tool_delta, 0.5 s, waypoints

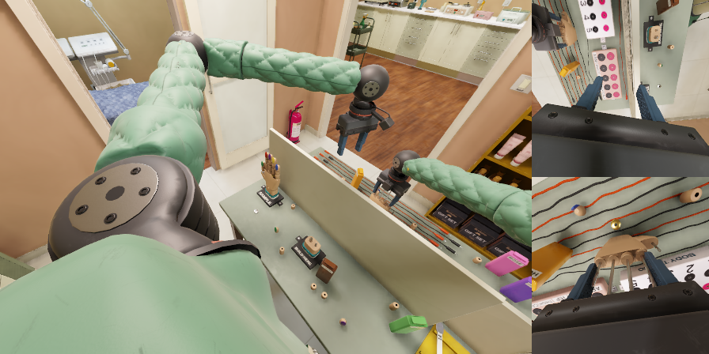R 517 739 576, 0 100 0, 51 0 -86, 78. L 271 440 539, 2 100 -6, -95 0 -30, 57. Base. Head 53 46. Camera 1674, 0 73 69, 100 1 0

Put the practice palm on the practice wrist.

R488499337500500559490 L368360533498503519500 B500500500 E500500
